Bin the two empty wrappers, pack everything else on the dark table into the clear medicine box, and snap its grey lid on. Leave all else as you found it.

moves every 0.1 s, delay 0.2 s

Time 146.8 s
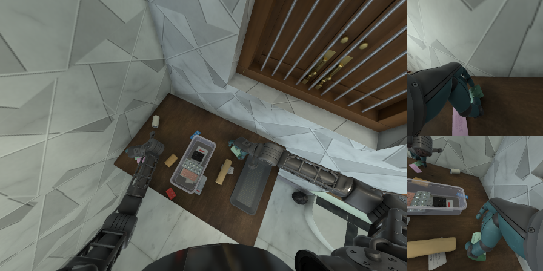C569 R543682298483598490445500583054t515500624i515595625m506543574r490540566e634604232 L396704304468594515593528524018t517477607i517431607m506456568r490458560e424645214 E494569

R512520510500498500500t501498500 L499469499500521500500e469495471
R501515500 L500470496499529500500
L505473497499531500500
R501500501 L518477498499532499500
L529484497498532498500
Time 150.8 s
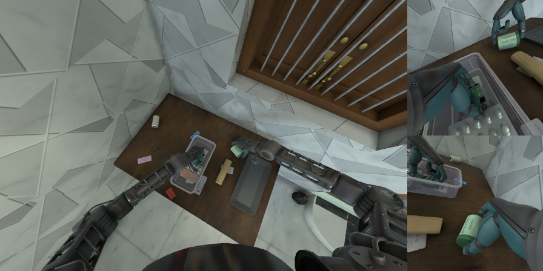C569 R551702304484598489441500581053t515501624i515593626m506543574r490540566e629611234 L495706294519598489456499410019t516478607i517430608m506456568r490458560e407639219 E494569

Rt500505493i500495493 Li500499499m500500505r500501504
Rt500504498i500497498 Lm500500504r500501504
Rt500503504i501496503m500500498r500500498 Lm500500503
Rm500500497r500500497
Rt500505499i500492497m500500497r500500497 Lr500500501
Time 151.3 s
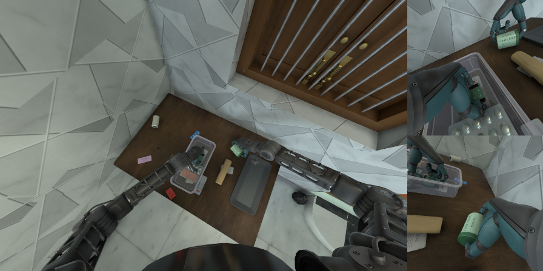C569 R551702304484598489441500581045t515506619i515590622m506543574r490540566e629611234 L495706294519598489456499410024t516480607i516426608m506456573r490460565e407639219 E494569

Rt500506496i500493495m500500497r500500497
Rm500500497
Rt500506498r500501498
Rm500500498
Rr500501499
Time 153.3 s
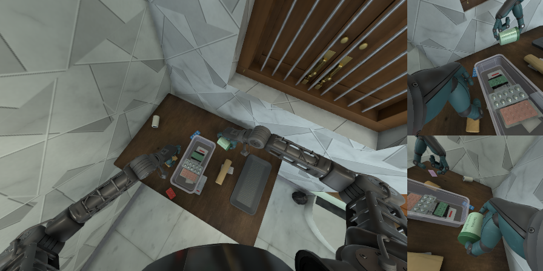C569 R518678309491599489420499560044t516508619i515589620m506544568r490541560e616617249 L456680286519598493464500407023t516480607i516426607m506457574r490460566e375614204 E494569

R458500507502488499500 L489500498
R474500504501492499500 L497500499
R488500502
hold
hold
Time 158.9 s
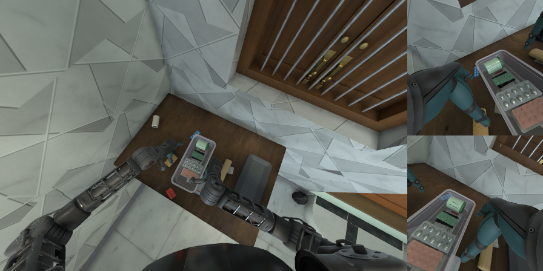C569 R506685275482598509544500590070t515487623i515601625m506543574r490540566e586646206 L462686296518598492456500410072t516512623i515394624m506457574r490460566e382621213 E494569

hold
R500500500
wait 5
R500501500 L501502500
R502506501 L505509501499500502500
R503512502499500501500 L510517501499499503500e511510506
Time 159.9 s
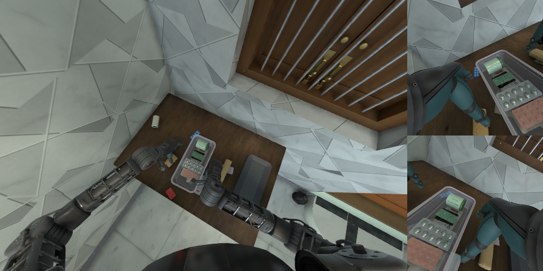C569 R507686275482598509544500590070t515487623i515601625m506543574r490540566e586646206 L462686296518598492456500410072t516512623i515394624m506457574r490460566e382622213 E494569

R505518503499499502500 L511521501
R503520504 L507520499
R501519502 L502513498
R498515501500500501500
R495508502 L503500499
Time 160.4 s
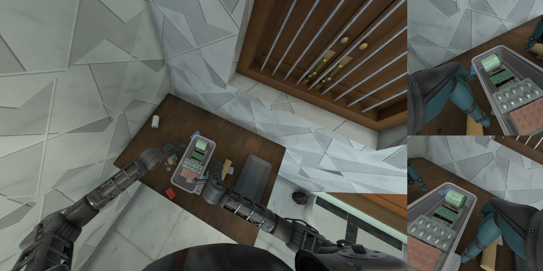C569 R508694276480598508543501590070t515487623i515601625m506543574r490540566e588645206 L466694296516598491457498410072t516512623i515394624m506457574r490460566e386626215 E494569

R493503504 L507500498
R491500505 L509500496
R492500504e493502507 L508500496
R491500504 L508500496
R491499504 L509500496
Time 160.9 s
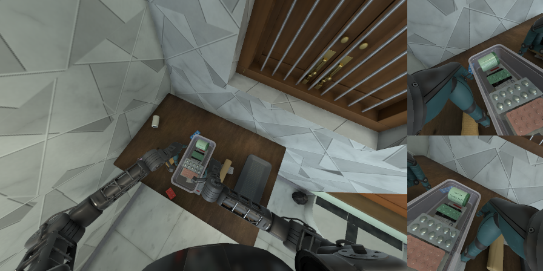C569 R505697277480598508543502590070t515487623i515601625m506543574r490540566e585646207 L468695295515598491457498410072t516512623i515394624m506457574r490460566e388627214 E494569

R493499503i501505498 L507500496t501500500
Ri503506499
Rt506500501 L505501497t506500501i504500501
Rt507500501i504506499 Li505501501
Rt508500501i505506499 Lt508500501
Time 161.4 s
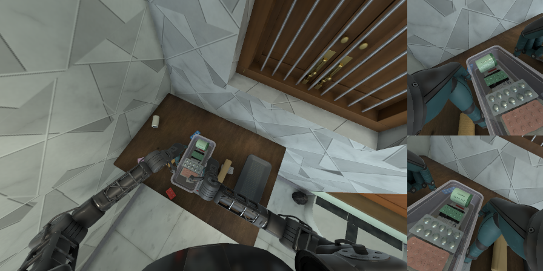C569 R503697278480598508543502590070t510488623i512603624m506543574r490540566e583646208 L470695295515599491458498409072t511512623i512394623m506457574r490460566e389628214 E494569

Rt510499500i506505499 Li506501501
Rt510499500 Lt509499501i507501501
Rt511499500i506504499 Lt509499501
Rt511499500 Lt510500501i507500501
hold
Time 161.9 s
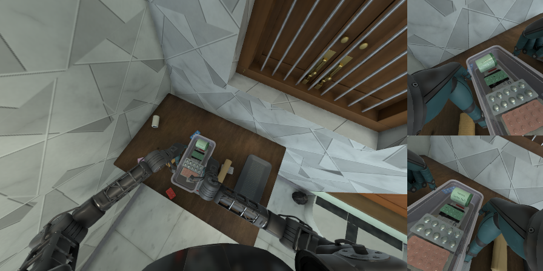C569 R503697278480598508543502590072t512488623i514606623m506543574r490540566e583646208 L470695295515599491458498409071t512512623i513394623m506457574r490460566e389628214 E494569

R496497502t511499500 L506499496t510500500i507501501
R495490502t512499500i506504499 L506492496t511500500
R498484505t513499500 L509486499
R504483512501501501500t514499500 L516486508500502499500
R512487521501502500500t514499500 L525490517499503498500t510500500i506501501
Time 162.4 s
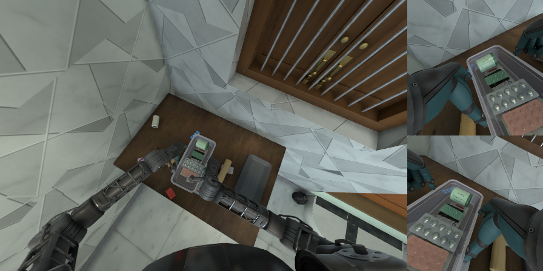C569 R504694278480598508543502590072t513488623i515606624m506543574r490540566e584646208 L469692295515599492458498409071t514512623i515394623m506457574r490460566e388627215 E494569

R519492528501503500500t512499500 L533495524499504498500t511500500
R522495531501503500500t511499500 L536498528500504498500t512500500i506502501
R523497532501503500500e510497515 L537500529500504499500t513500500
R523497532501503500500t511499500e510496516 L537501529500504499500t513500500
R523497533501503500500 L538500529500504498500t512500500i506502501
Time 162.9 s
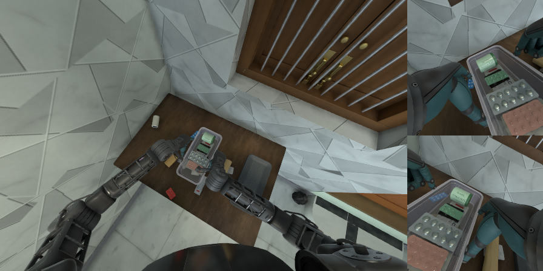C569 R514692290482598509547501588072t513488623i516606624m506543574r490540566e588645212 L481690308515598491454499411071t515512623i515395624m506457574r490460566e399631227 E494569

R523496533501503500500t512499500 L537500529499504498500t510500499i505503501
R523497532501503500500i504503499 L538501529499504498500t509499500i505505502
R522497532501504500500t513499500 L537501528500504499500t508499499i505506502
R519499529 L533502524500503499500t504499500i505507503
R514502523501502500500 L527505517500503499500t501498500i505507502
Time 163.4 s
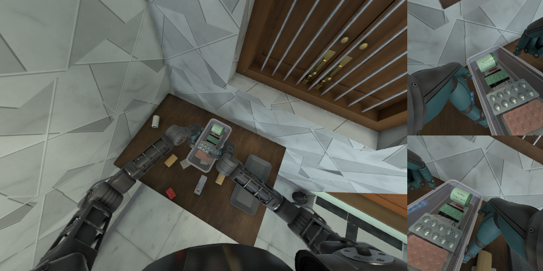C569 R528692304483598509552501586072t514487623i515605624m506543574r490540566e593643218 L496691325516598490449500414071t515513622i516396624m506457574r490460566e415631242 E494569

R507506515t513500500 L519509508t504498500i505508502
R501509508t512501500i504506498 L512512501t501497500i505508502
R497511505t511502501 L508514496t507497501i506509503
R497509503i504507498e499500502 L505512496t506497501i505510503
R502504500t510502501e504499500 L501508499t507497501i505511503
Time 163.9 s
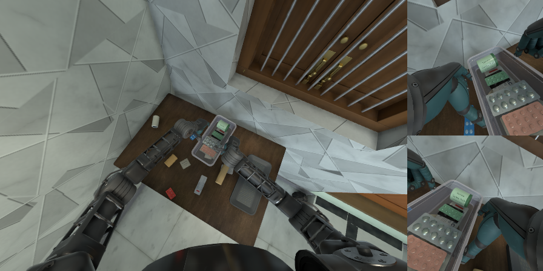C569 R533696310484598510553500585072t517486622i515604624m506543574r490540566e594643220 L501695331517598490448500415069t511512621i515398624m506457574r490460566e423631247 E494569

R506500497i504506498e508498497 L497503502t506497502
R510499494t508503501 L493500503t502497501
R510498494t504504501 L490499504t503498501
R509498495t499503501i497497501 L490498506t502501500i500500501
R506497497t492500500i496496501 L493497505t502504500i496490498
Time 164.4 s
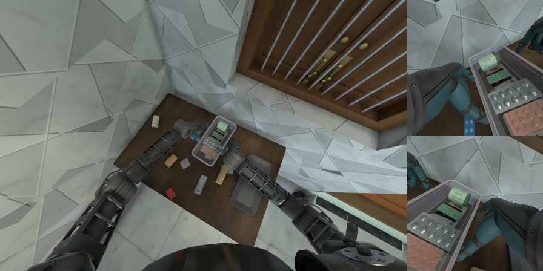C569 R536697308483598510553500585074t525488623i519610622m506543574r490540566e598641218 L499696332517598489447500415060t516508623i520408627m506457574r490460566e423630247 E494569

R503495498t491499499 L497495502t501504500i496488497
R501494499 L500494500t498502500i497490497
R500495499i500499500 L500495500
R500497500t499499500i500499500 L500497500t498500500i499498499
R500498500 L500498500
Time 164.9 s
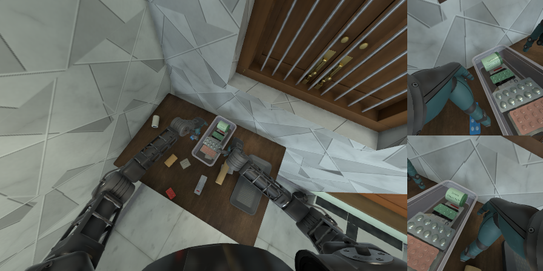C569 R538694307484598510553500585071t516489623i516606623m506543574r490540566e599641217 L497694333517598489447500415071t516512623i516395624m506457574r490460566e421629248 E494569

L500499500
hold
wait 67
R500499500 L500498500
R500491500 L500490500
R499481500t500505501i500490502 L499479499t500490502i500510502
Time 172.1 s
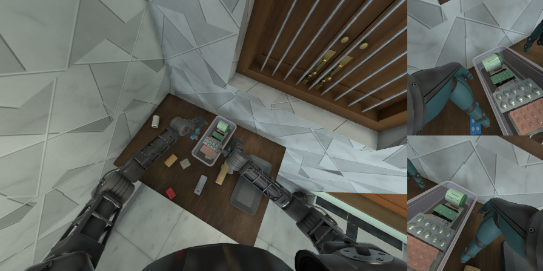C569 R538694307484598510553500585072t515488623i516605623m506543574r490540566e599641217 L497693333517598489447500415072t516512623i515394624m506457574r490460566e421629248 E494569

R496471496500497500500t500511501i500481496 L495470491500501500500t500484501i500518498e480494498
R491469490500493500500t499513501i499483494 L489467480500502500500t500486499i500516496
R485477481500483500500t500511498i501484483e519490500 L480478462499504500500t499490495i500513487
R480489474499475501500t500511492i501489487e525486499 L474491447499506500500t500490488i501512485
R477497470499470501500t500513484i500497492e526484499 L471500438499507500500t500489484i500504492
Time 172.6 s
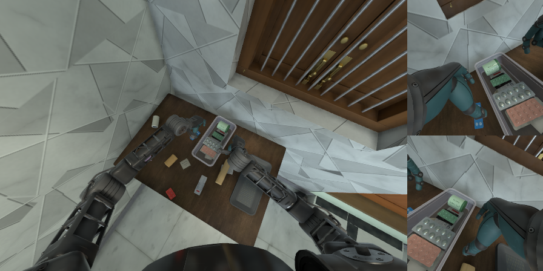C569 R534682302482598508539499592043t515504623i516579612m506543574r490540566e603639217 L492681323516598489444500417041t515494621i515418616m506457574r490460566e410628244 E494569

R474500468499469501500t501510485i500499498e522485500 L470500437499507499500t500495490i501503495
R473501468499469500500t500504496i500498499e520486504 L469500438499507499500t500495493
R473500468499469500500t499500504i500495499m500500498r500500497 L469500439499507500500t499499501i500502499m500500499r500500499
R473500468499469501500t499500499i500499500m500500501r500500499 L470500438498507500500t500498498i500501499m500500501r499500500
R473500468499469501500t500503496i500499500m500500499r500500499 L470500438498507500500t500499499i500503499m500500499r500500499
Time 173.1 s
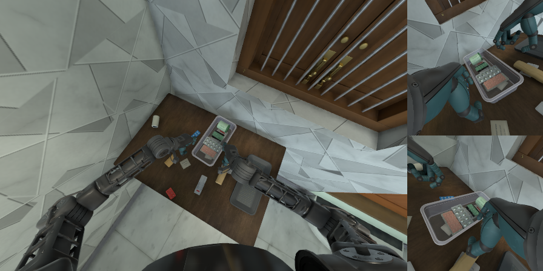C569 R522681287481598498493501600030t516514612i516575607m506543574r490540566e614632218 L478680295515598487435500424029t516484608i516423608m506456574r490460566e387624223 E494569

R473500469499469501500t501502494i500502500m500500501r500500502 L469500438499507500500t501499498i500500499m500500501r500500501
R473500468499469501500t500499501i500499500r500500501 L469500439499507500500t500499500i500502500m500500499r501500500
R473500468499470501500t500500501m500500498r500500498 L469500439499507500500i500499501m500500501r500500501
R473500468499470501500t500501499i500501501m500500501r500500501 L470502439499507499500
R474502470499469501500i500502500m500500501r500500501 L472508443499507499500t501500499
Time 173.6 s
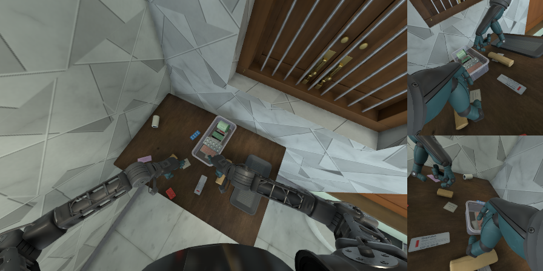C569 R509681270484598487443501582028t516516609i516574607m506543573r490540565e617628225 L463680264513598484427499432026t516482607i516425607m506457574r490460566e369606204 E494569

R476504472499470500500 L476517451499506500500i500499500
R479510476499474500500e488501524 L485530468499504500500
R482518479499479500500 L492540482
R489530486499487500500 L498539494t499500500
R494538492 L500530498
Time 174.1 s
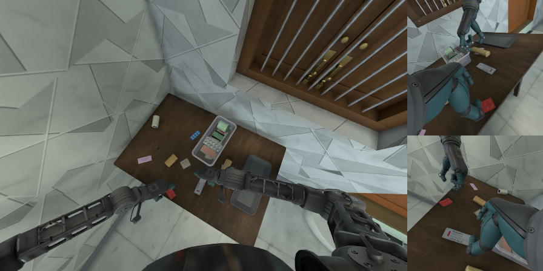C569 R497685257491598481412501547027t516517607i516576607m506543574r490540566e612629235 L453691243512598482421499438027t517482606i516424608m506457575r490460566e364595196 E494569

R498537496 L500517500
R500528499
R500515500
hold
R500501500
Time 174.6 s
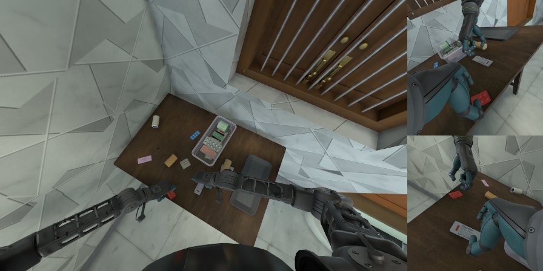C569 R496700254492598479410502543027t516517607i516576607m506543574r490540566e608632234 L453700243513598482421499438027t516482606i516424608m506457575r490460566e366600197 E494569

hold
hold
L501510500t500501500
L502519499500499500500
L503524499
L502522498
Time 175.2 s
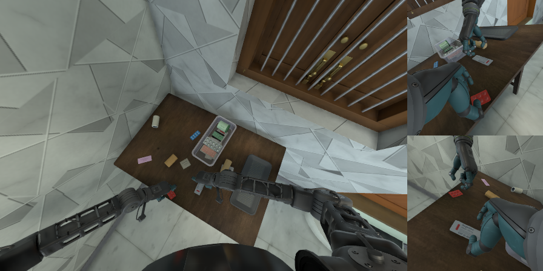C569 R496701254492598480410502543027t516517607i516576607m506543574r490540566e608632234 L453703243513598482422499438027t516483606i516423608m506457575r490460566e368603197 E494569

L500520500
L500517500t501495500i501505500
L500512500
L500506500i500505500
L500503500t500498500i500505500
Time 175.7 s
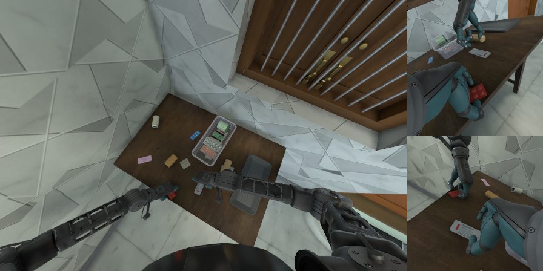C569 R496700254492598480410502543027t516517607i516576607m506543574r490540566e608632234 L454712243513598482422499438022t517479606i517427608m506457575r490460566e371609197 E494569

Li500505500
L499502499t500499500i501505500
Lt500501500i500501500
Lt499498499i500502499m500500498r500500498
Lm500500497r500500497
Lm500500497r500500497
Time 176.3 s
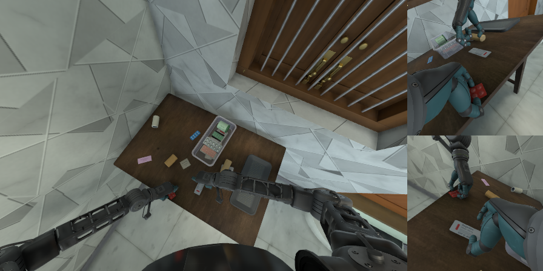C569 R496701254492598480410502543027t516517607i516576607m506543574r490540566e608632234 L454713243513598482422499438019t517478606i517431607m506456574r490460566e371609198 E494569

R500494500 L499500499t500498500m500500497r500500497
R500485500 L499497499
R500472501 L499491500m500500497r500499498
R499460500 L500483500r500499498
R502452503 L500473501500499500500
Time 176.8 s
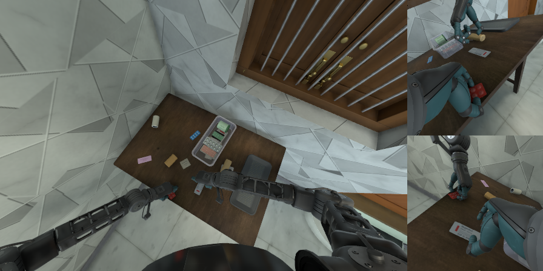C569 R496695254492598480410502543027t516517607i516576607m506543574r490540566e609631235 L453711243513598482422499438018t517477607i517431607m506456570r490459562e370608197 E494569

R506450506 L500461500500497500500
R517458515500504500500 L502454502500494500500
R530470528501512500500 L505452505500493500500
R543484538501518500500 L515459515500493500500
R548493543501520500500 L527470528500493500500
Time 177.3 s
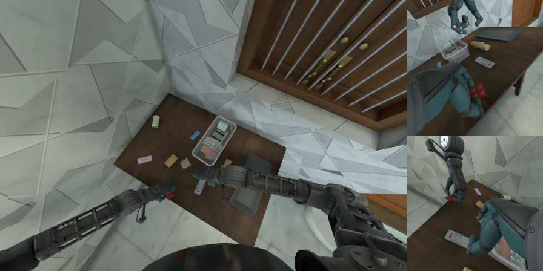C569 R504673262490598482414501552027t516517607i516576607m506543574r490540566e617624237 L455690244514598483427499432018t517477607i517431607m506456568r490459560e365597194 E494569

R550499544501519500500 L538483539500494500500
R550500545501519500500 L543493544500495500500
R549500544501519500500 L545499546500495500500e535555526
R547499543501518500500 L545501547500495500500
R540500536501515500500 L544500547500495500500
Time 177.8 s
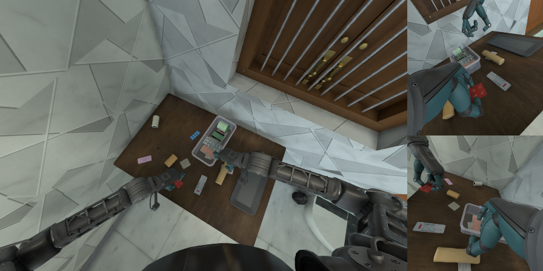C569 R526672282485598486434500575027t516517607i516576607m506543574r490540566e631609232 L471684261515598484433498425018t517477607i517431607m506456568r490459560e375616201 E494569

R529500527501511500500 L544500546500495500500
R517501516500507500500 L544500546500495500500
R507500507 L544500546501495500500
L544500546501496500500
L542500543501496500500
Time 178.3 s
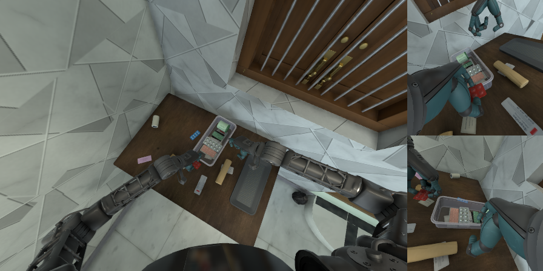C569 R539672294483598489448500585027t516517607i516576607m506543574r490540566e635603231 L494684285517597485440498420018t517477607i517431607m506456568r490459560e398634218 E494569

L535500537501496500500
L526500527
L515501515500498500500
L506500506
hold
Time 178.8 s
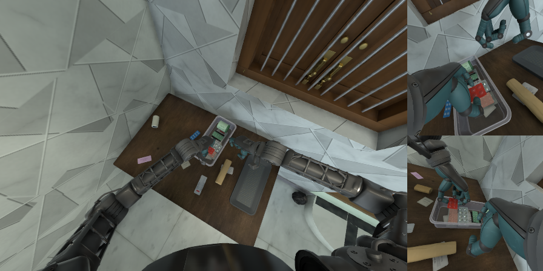C569 R539672294483598489448500585027t516517607i516576607m506543574r490540566e635603231 L509684301517598486444498417018t517477607i517431607m506456568r490459560e416638230 E494569

hold
hold
L501509501
L502519501
L503531501
L503537501
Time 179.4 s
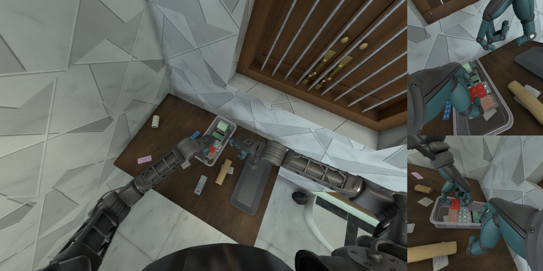C569 R539672294483598489448500585027t516517607i516576607m506543574r490540566e635603231 L510686302517598486445498417018t517477607i517431607m506456568r490459560e418639230 E494569

L502536500
L500530499
L500522500
L500517500t499499499i500502500
L501510500i500501500
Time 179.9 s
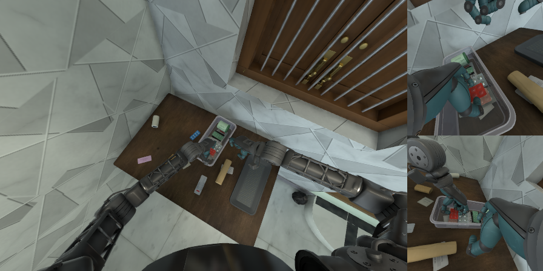C569 R539672294483598489448500585027t516517607i516576607m506543574r490540566e635603231 L511702302517598486445498417018t517477607i517431607m506456568r490459560e422641229 E494569

Lt500501500i500499500
L499501500t500504500i500497499
Lt499505501i499495500
Lm500500503r500501502
Lt500501500m500500504r500501504
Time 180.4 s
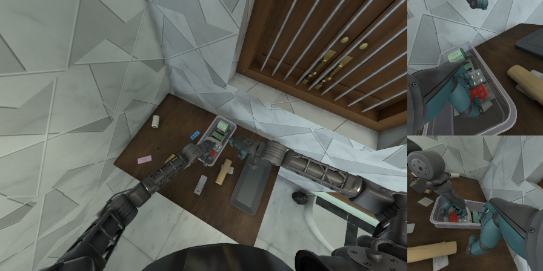C569 R539672294483598489448500585027t516517607i516576607m506543574r490540566e635603231 L511706302518598487445498417023t517480607i517428607m506456568r490459560e423641229 E494569

Li500499500m500500504r500501505
Lm500500503
hold
L500495500
L500486500
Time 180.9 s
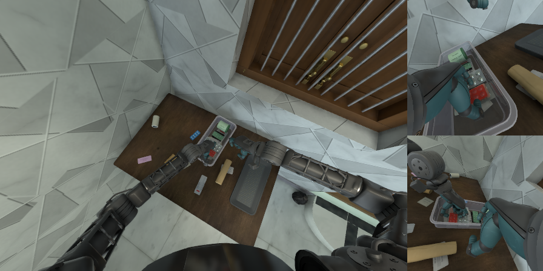C569 R539672294483598489448500585027t516517607i516576607m506543574r490540566e635603231 L511706302518598487445498417025t517482607i516425608m506457573r490460565e423641229 E494569

L500472501r500500501
L500459501e489494506
L498455504500497500500t499498499i500502499
L494462509500491500500t500497499i501503499m500500498r500500498
L489475514500483500500t500499500i500501500m500500501r500500499
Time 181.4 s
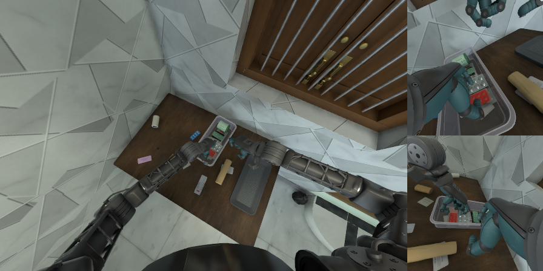C569 R539672294483598489448500585027t516517607i516576607m506543574r490540566e635603231 L511693302518598487445499417025t517481607i516425608m506457574r490460566e419639230 E494569

L486486518500476500500t500498500i500502500m500500498r500499498
R497501496500499499500 L483494521500471500500t500500501i500499501m500500501r500500501
R489503490500496499500 L482499523500469501500t500501500m500500501
R477507479500491500500e493511503 L481501524500468501500t500501500
R465511468500487500500e489518504 L481501524500468501500e516502502
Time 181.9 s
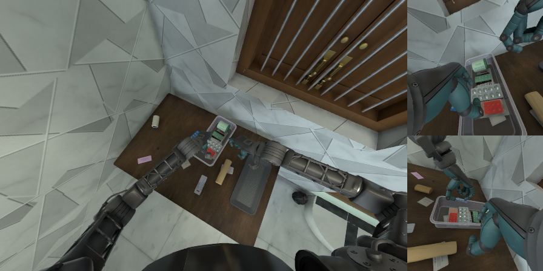C569 R538672294483598489447500585027t516517607i516576607m506543574r490540566e634604231 L504684311522597494478499402022t516479607i517427607m506457573r490460565e423642226 E494569

R457513461499484500500 L481500524500468500500e512499510
R451514456499482500500 L480500525501469501500e516499511
R451514455499481500500 L481500525501469501500e524500509
R451514454499481501500 L483500524500469501500e528498510
R453517457499480500500 L484502522500470500500e528497512
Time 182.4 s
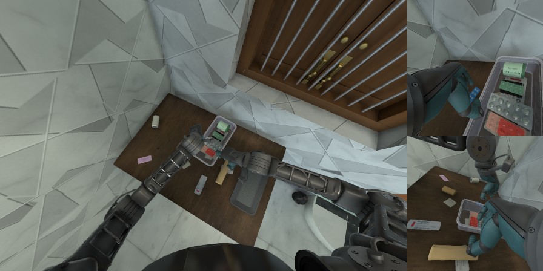C569 R519678276487598485427501569027t516517607i516576607m506543574r490540566e626616233 L495684324521598506533498405023t516480606i517426608m506457574r490460566e432643229 E494569

R454520459498480500500 L485504520500473500500e525495512
R463526467499484500500 L488515515500480501500
R476535477 L494530508500490501500
R490539489 L498538502
R497535495 L500534499
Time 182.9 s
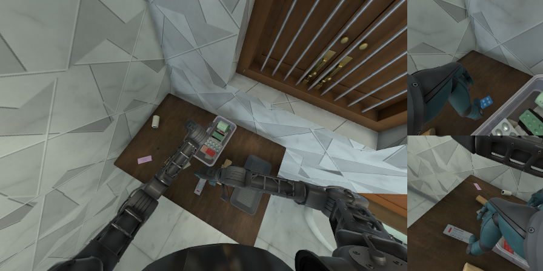C569 R498688256492598480410501543027t516517607i516576607m506543574r490540566e611630235 L487688333517598514570498429023t516480606i517426608m506457574r490460566e444641234 E494569

R500523500500500501500 L500522500
L500510501
R500502500
hold
hold
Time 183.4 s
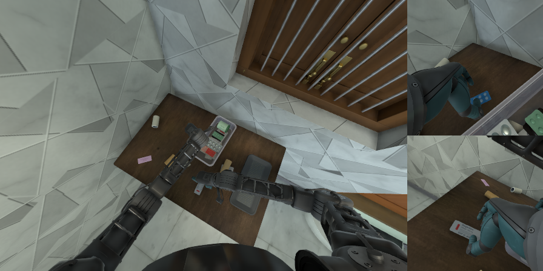C569 R496700254491598480410501543027t516517607i516576607m506543574r490540566e608632234 L487700334517598514570498429023t516480606i517426608m506457574r490460566e445641234 E494569

L498509499
L496519499
L496524498
L498522499e500499503
L500520500e498497507
